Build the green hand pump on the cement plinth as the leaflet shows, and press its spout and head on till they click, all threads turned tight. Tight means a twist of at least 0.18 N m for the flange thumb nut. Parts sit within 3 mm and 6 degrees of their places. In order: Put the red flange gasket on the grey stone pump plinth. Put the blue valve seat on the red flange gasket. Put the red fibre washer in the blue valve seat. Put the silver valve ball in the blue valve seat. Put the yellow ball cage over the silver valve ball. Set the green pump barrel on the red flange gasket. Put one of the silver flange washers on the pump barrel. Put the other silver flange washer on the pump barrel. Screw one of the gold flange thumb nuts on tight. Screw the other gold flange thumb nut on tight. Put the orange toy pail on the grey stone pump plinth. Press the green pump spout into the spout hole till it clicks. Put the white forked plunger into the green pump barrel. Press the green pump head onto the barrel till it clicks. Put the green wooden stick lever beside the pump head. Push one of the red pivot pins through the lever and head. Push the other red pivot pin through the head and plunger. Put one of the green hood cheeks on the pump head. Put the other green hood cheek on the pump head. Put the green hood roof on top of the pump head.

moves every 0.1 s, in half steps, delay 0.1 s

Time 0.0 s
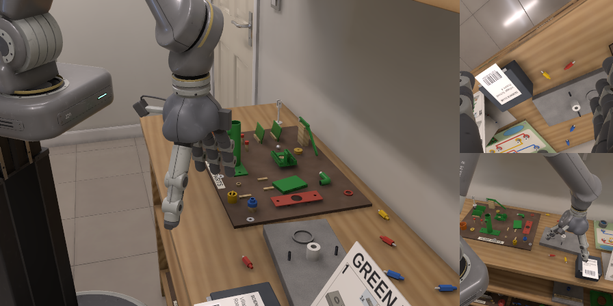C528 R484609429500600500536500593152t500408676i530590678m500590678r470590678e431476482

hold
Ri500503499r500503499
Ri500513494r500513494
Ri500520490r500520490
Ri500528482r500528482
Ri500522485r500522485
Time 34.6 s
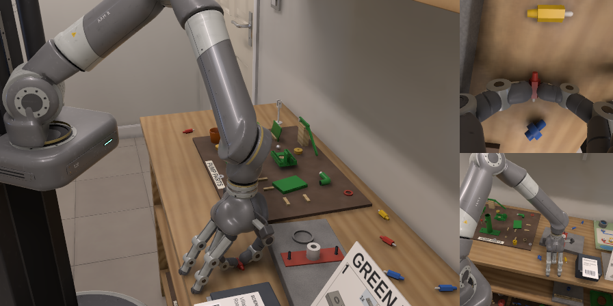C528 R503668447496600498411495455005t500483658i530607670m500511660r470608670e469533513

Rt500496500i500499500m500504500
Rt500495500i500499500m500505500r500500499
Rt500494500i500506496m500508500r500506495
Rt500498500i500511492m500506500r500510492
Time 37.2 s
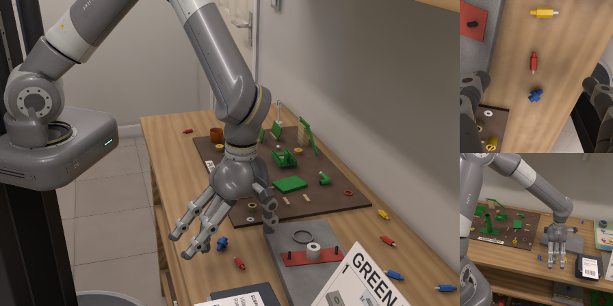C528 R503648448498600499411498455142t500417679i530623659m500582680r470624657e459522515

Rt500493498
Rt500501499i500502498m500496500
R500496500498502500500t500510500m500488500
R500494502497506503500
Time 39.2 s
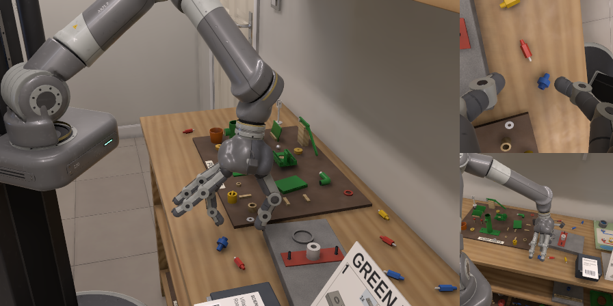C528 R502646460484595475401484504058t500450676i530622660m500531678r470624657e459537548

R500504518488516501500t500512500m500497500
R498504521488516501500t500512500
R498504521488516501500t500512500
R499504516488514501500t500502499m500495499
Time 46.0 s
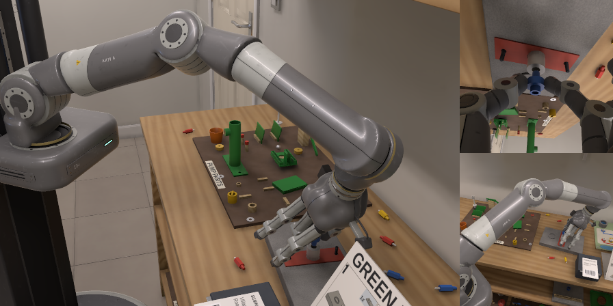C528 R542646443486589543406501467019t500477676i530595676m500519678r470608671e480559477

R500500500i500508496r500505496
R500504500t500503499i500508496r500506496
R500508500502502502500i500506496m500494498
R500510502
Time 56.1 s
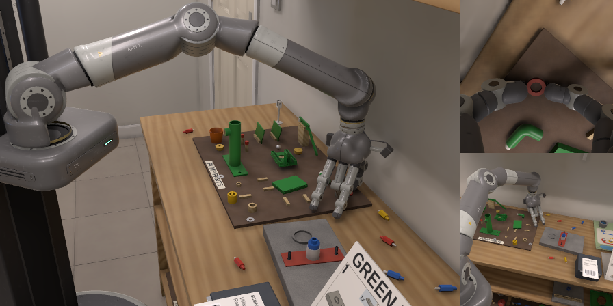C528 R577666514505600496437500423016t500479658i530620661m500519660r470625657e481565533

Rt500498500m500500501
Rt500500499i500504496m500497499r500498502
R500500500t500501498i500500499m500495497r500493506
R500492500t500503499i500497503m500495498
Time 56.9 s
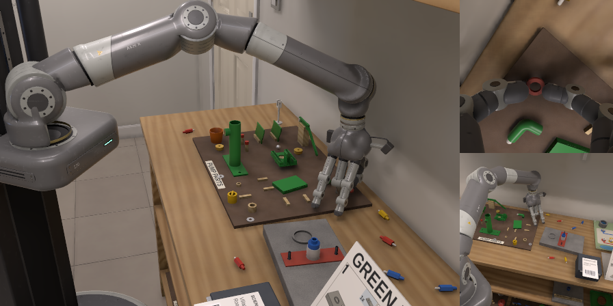C528 R576663514505600496437500423015t500479658i530613667m500517660r470614666e480563533

Ri500494504r500493505
Rt500504498i500494504r500493504
Ri500494503r500494504
R500498498498500500500
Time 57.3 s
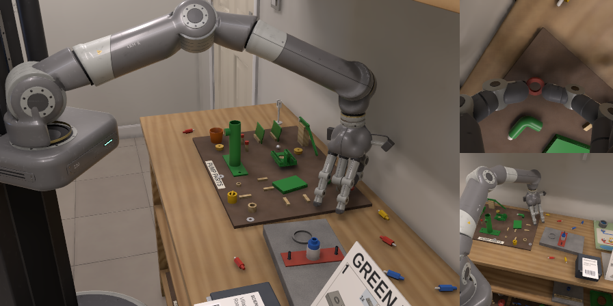C528 R577662514505600496437500423015t500479658i530606671m500517660r470605671e480563533

R495480489494500501500i500497501r500497502
R489462478489500505500i500496502r500499501
R477454458481500508500
R466458436476500511500
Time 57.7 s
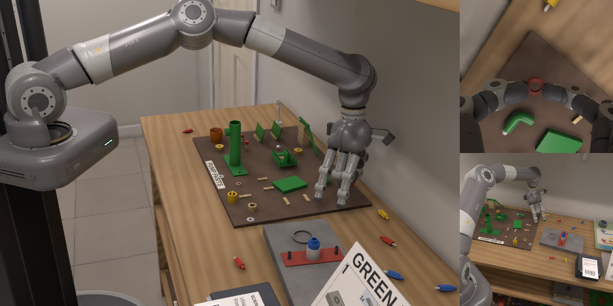C528 R574655509502599487437491423015t500479658i530602673m500517660r470604673e479561535

R455466414474500514500r500502498
R443472400474502514500e491488514
R437478391478502511500
R436482387485500507500r500497501
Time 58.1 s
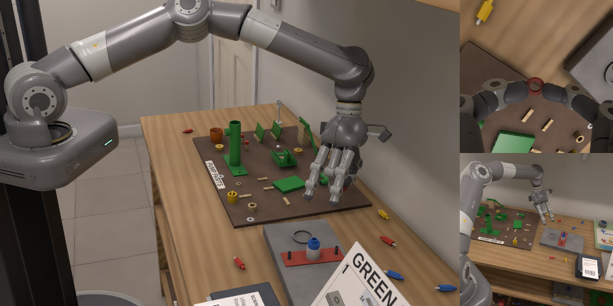C528 R563649488494595470438473427015t500479658i530600674m500517660r470605671e476556537

R434482383498500502500
R434482385508500498500r500495502
R437484391517500492500
R443488400524498489500
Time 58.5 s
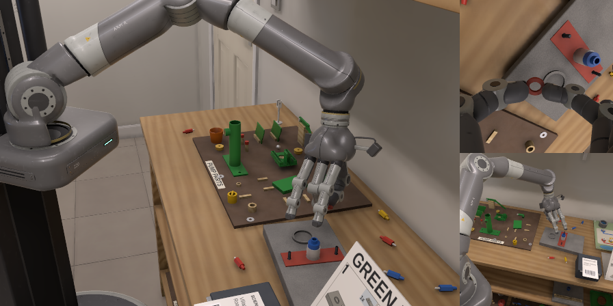C528 R549645463496597475438478425015t500479658i530600674m500517660r470600673e473543528

R454494410528498488500
R465504424528500488500
R480514445523500491500
R492518463513500493500
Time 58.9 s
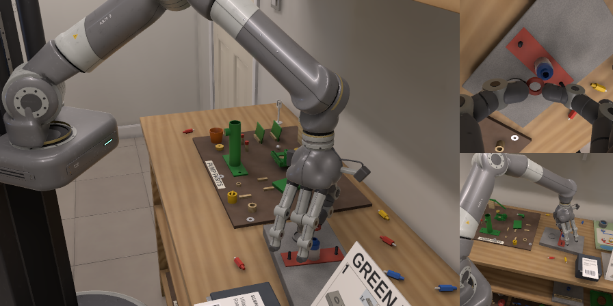C528 R541646446504600494437498422015t500479658i530600674m500517660r470600673e470534508

R498512482505500497500
R499504496
hold
hold
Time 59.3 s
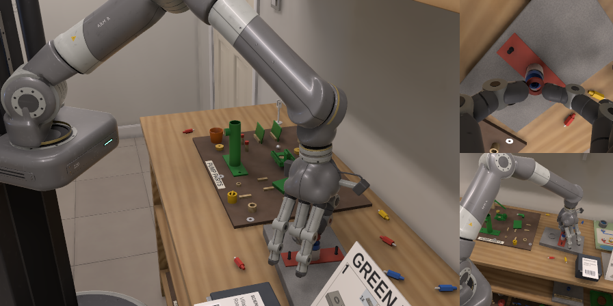C528 R541648444505600497438501422015t500479658i530600674m500517660r470600673e471535505

R500504502500502500500
R500508502500504500500
R500514502
R500518500
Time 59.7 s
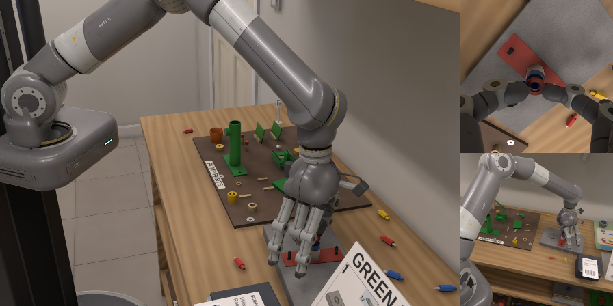C528 R541649445505600497436501423015t500479658i530600674m500517660r470600673e471536505

R500512500
hold
hold
hold
Rt500503499m500497499
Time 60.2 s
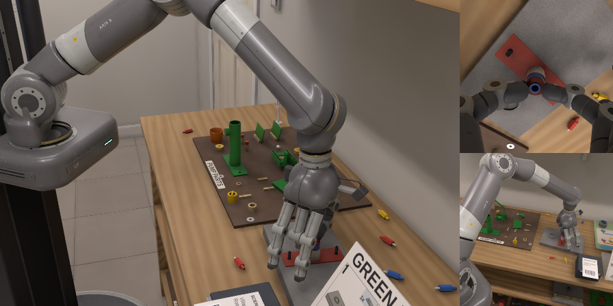C528 R541651445505600497436501423015t500479658i530600674m500517660r470600673e472536505

Rt500501500m500499500
Rt500499500m500501500
Rt500497500m500502500
Rt500496500m500504500
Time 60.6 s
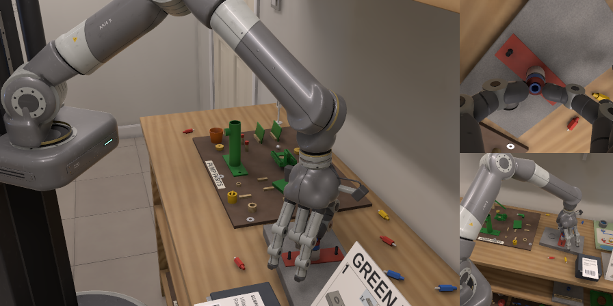C528 R541651445505600497436501423016t500478658i530600674m500517660r470600673e472536505

Ri500510494m500504500r500510494
Ri500516490r500517490
Ri500516490m500502500r500518489
R500498500i500514490
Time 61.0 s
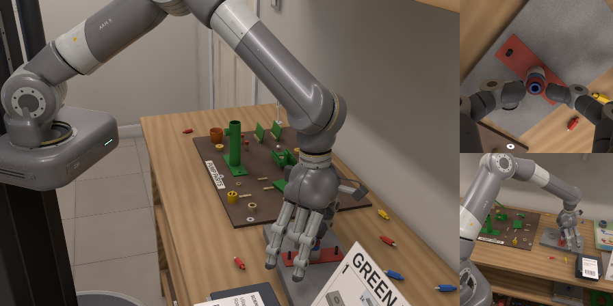C528 R541651445505600497436501423023t500475658i530614666m500521660r470614665e472536505

R499480504i500510492r500510493
R500462510t500502500i500508494m500499500r500507494
R499458531500500498500r500506495
R500466555501500496500
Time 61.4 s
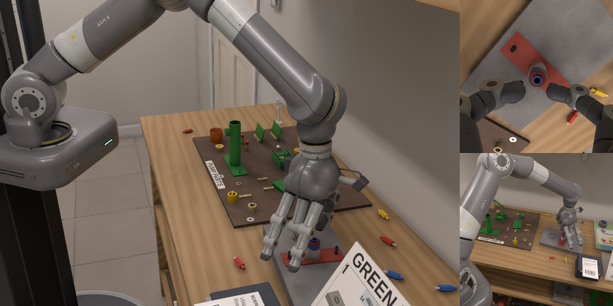C528 R541644448506600497436501423022t500476658i530625657m500521660r470623658e469532508

R499478582501500494500
R500490602503500493500
R501500616504500491500i500502498
R500506621504500491500e462478561
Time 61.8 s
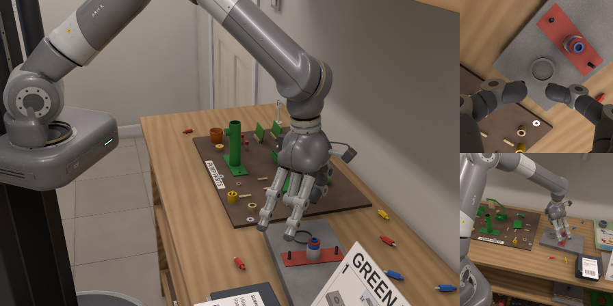C528 R541642469512599498436507423020t500477658i530623659m500521660r470625656e461525518

R498508623502502491500
R501508625504502491500
R501510625505502493500
R501510625503504495500
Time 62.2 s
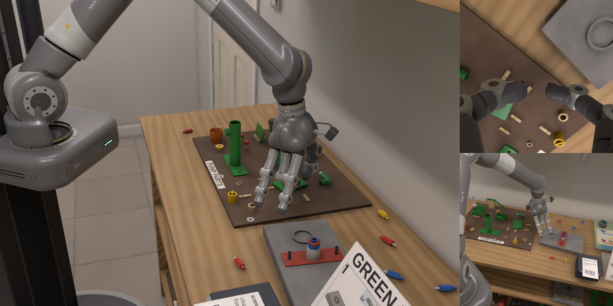C528 R541644497519598501436513424020t500477658i530623659m500521660r470625657e453522531

R501510627503504497500
R503510624
R502508622503502503500
R503508624501502506500
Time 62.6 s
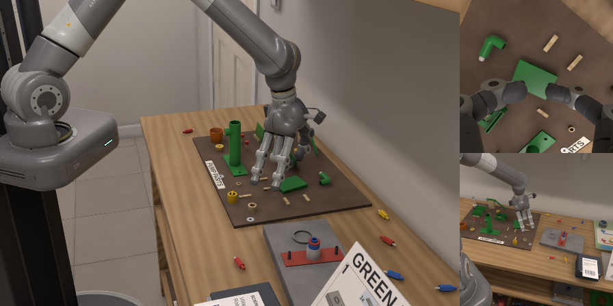C528 R541646524519598502434514426020t500477658i530623659m500521660r470625657e448524544

R503510626500502508500
R503510624500502508500
R503508624500502510500
R502508622501504512500
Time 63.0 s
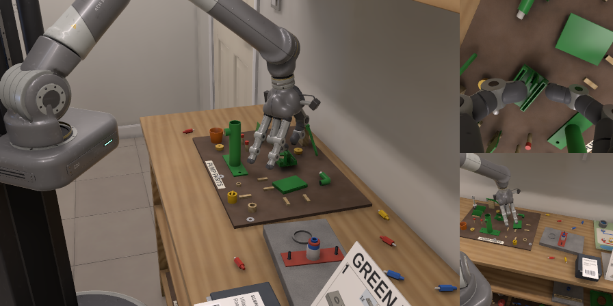C528 R541648552512599501432509428020t500477658i530623659m500521660r470625657e446532557

R500512615501504512500
R497518601500502510500
R493522581500502510500
R490528559502502510500
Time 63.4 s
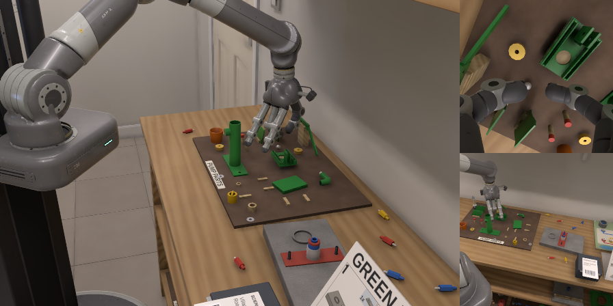C528 R540651574503600499429502430020t500477658i530623659m500521660r470625657e448543565

R489532533501502506500
R486530513
R490516502500500502500
hold
